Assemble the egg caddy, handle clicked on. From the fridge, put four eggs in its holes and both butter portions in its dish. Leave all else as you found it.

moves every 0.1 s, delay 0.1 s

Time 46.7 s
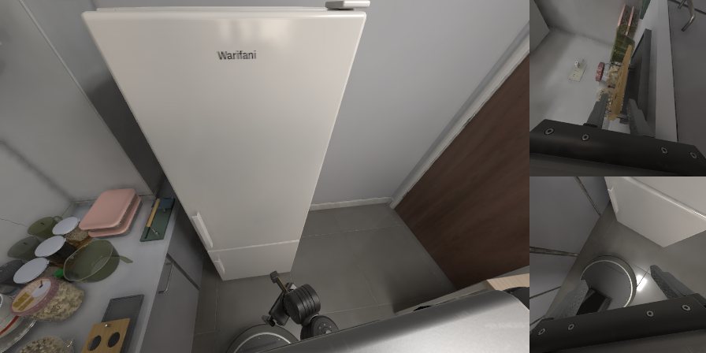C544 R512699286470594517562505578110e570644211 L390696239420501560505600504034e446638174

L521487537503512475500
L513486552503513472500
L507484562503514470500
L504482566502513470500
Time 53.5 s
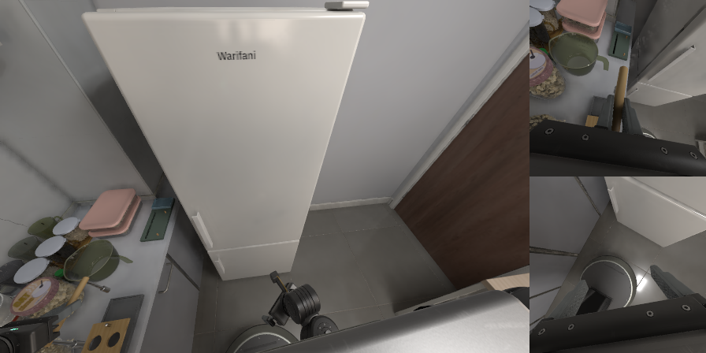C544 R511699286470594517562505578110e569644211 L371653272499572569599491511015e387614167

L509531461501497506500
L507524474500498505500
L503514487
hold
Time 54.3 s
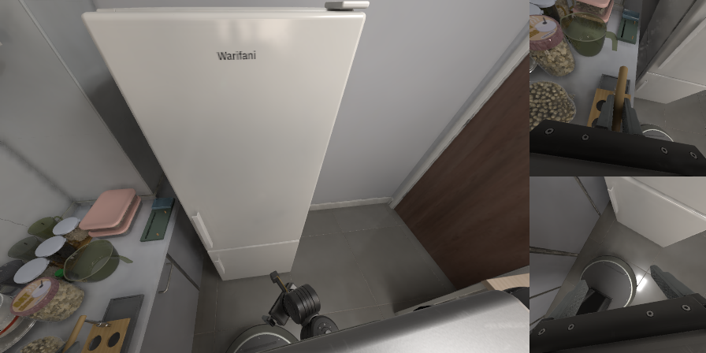C544 R511699286470594517562505578110e569644211 L374666254491571570599500514015e414618154

L500503501
L499505501500499501500
L499505501
L499506500
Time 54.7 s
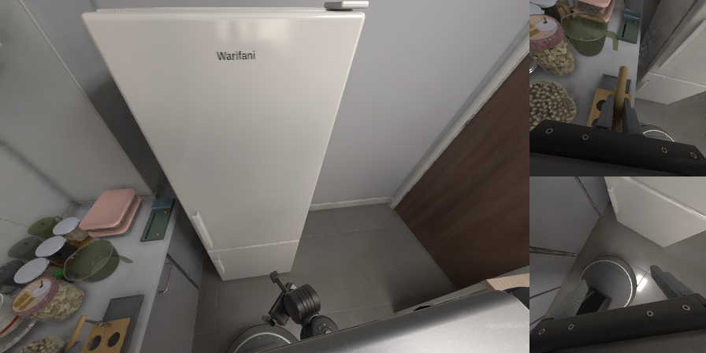C544 R511699286470594517562505578110e569644211 L374667255489571570599501514015e415619155

L500506500
L500506500
L500505500
L500505500
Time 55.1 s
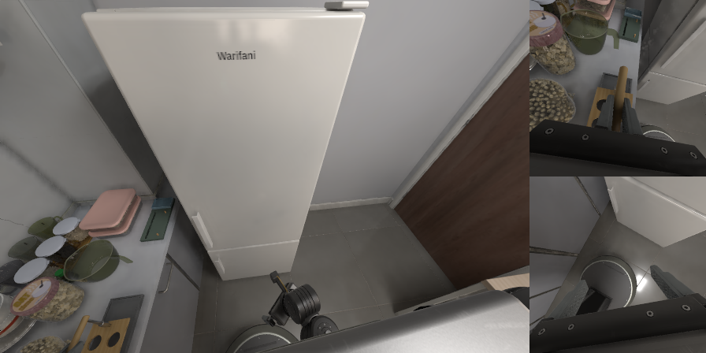C544 R511699286470594517562505578110e569644211 L374669255489571570599501515015e417621156

L500506500
L500506500
L500506500
L500506500
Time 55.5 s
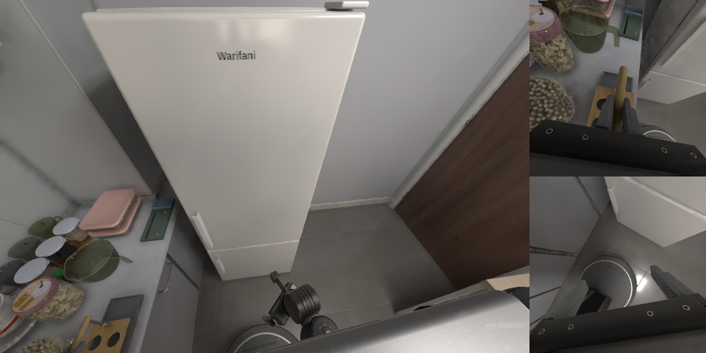C544 R511699286470594517562505578110e569644211 L374672255489571570599501515015e418622156

L500506500
L500505500
L500506500
L500509500
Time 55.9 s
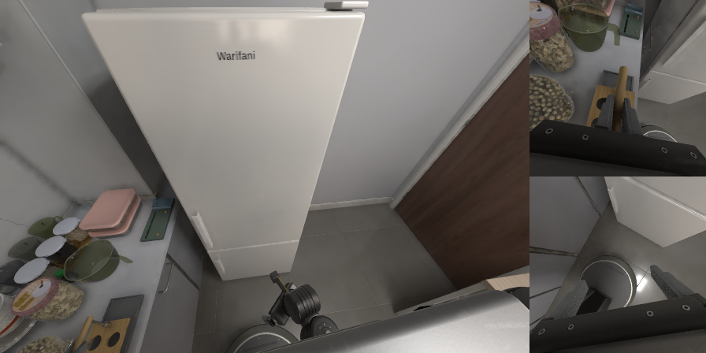C544 R511699286470594517562505578110e569644211 L373674255489571570599501515015e418623157

L500510500
hold
hold
L499501500
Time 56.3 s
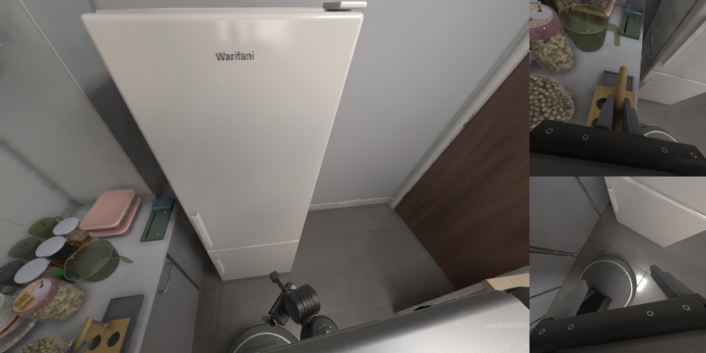C544 R511699286470594517562505578110e568644212 L373674255488570570599502515015e418623157

hold
L499501500500500500500
hold
hold
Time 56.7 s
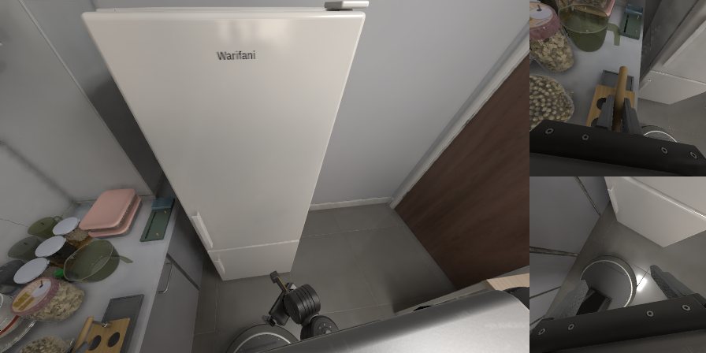C544 R511699286470594517562505578110e569644211 L374674255489570570599501515015e419623157

hold
L500500500
L500499500
L500498500
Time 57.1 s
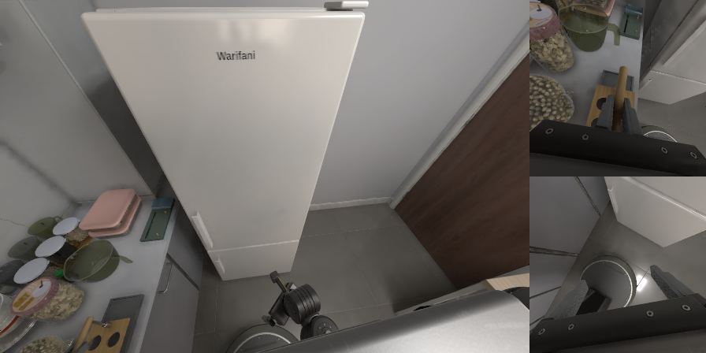C544 R511699286470594517562505578110e569644211 L374674255489570570599501515015e419623157

hold
L500497500
hold
hold
L501499500
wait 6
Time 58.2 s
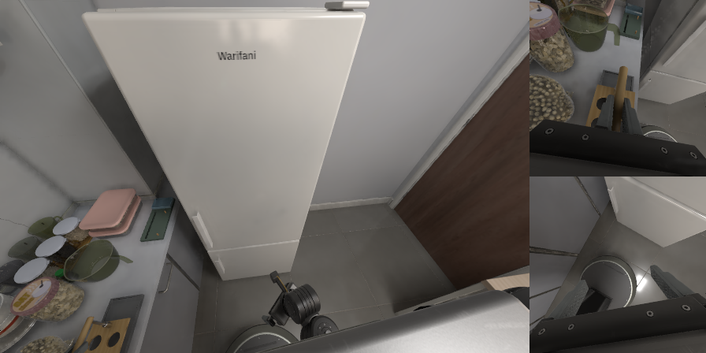C544 R511699286470594517562505578110e569644211 L374674255489570570599501514015e419623157

hold
L501500500500500500540
L501500500500500500540
L501500500500500500540
L500500500500500500540
L499500500500500500540
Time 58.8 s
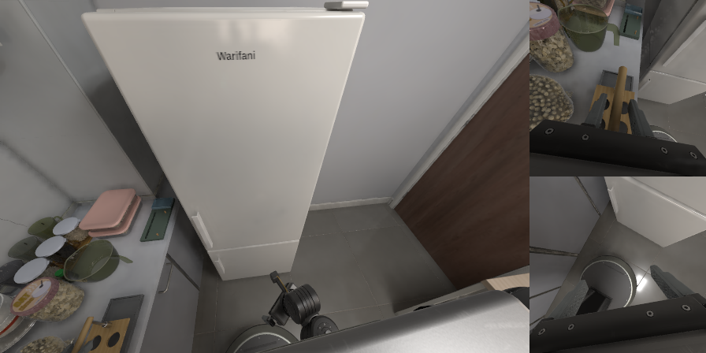C544 R511699286470594517562505578110e569644211 L374674255489570570599501514045e419623157

L499500500500500500540
L500500500500500500540
L501500500500500500529
hold
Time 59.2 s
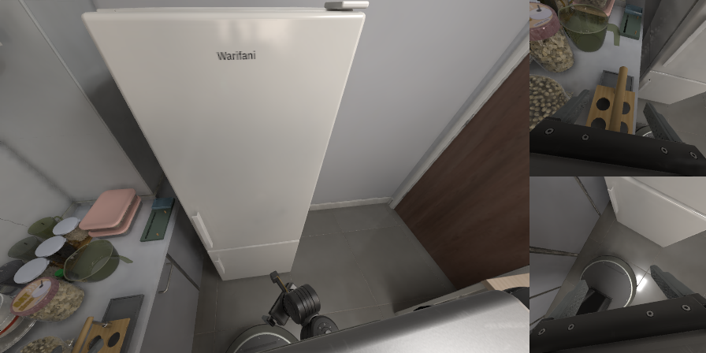C544 R511699286470594517562505578110e569644211 L374674255489570570599501514102e419623157

hold
L500497500
L499487501
L499477505
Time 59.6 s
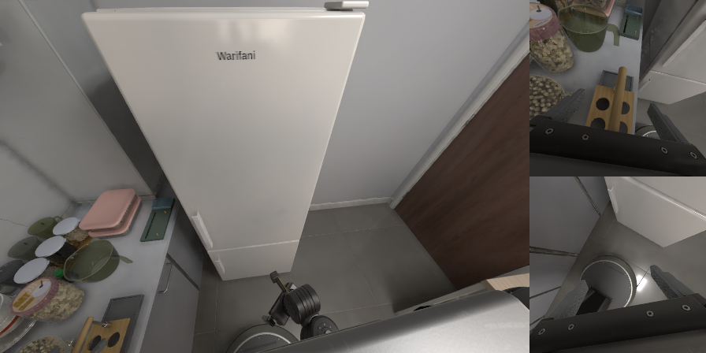C544 R511699286470594517562505578110e569644211 L374673255489570570599501514110e419623157

L498476519499500501500
L497483535499500502500
L495496551499500503500
L494506560498500504500
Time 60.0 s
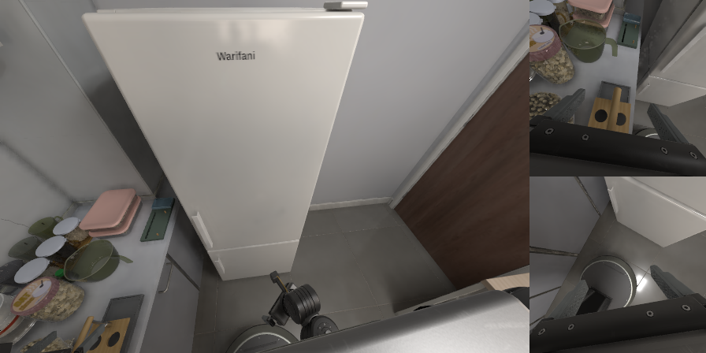C544 R511699286470594517562505578110e569644212 L373665265487571570599503515110e410622160

L494511564498500504500
L495511564497500503500
L496511563497500503500e484524565
L496512563496500503500e488521567
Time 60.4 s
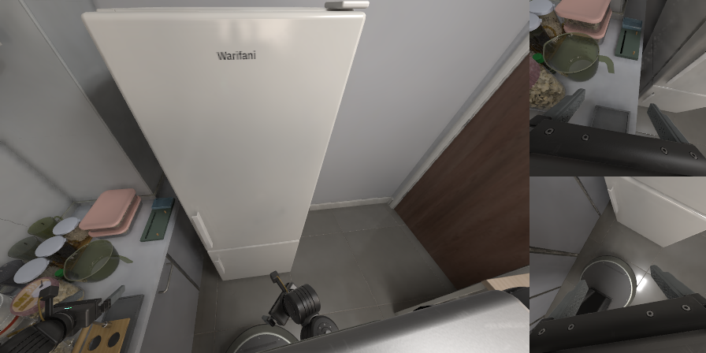C544 R511699286470594517562505578110e569644211 L370669290484572567599508514110e400633181

L497513563495500502500e491516568
L497513563494500501500e491510569
L498514563493499500500
L499516562491499499500
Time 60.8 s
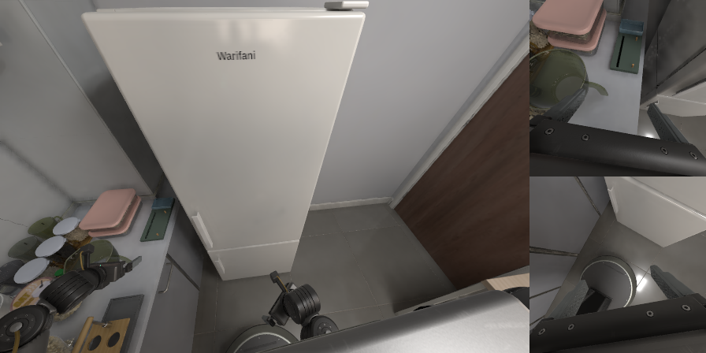C544 R511699286470594517562505578110e569644211 L368675316482577562598512514110e396640209

L499517561489499498500
L499519559486499496500
L499521555483499493500
L498521548481499491500e502468587
